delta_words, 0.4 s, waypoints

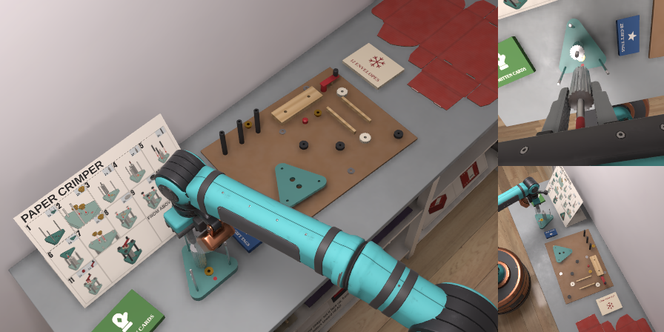R -194 1176 643, 0 100 0, 75 0 66, 29. Camera 1403, -6 82 57, 100 7 0

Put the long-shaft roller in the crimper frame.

R down 78 near 1 close 10
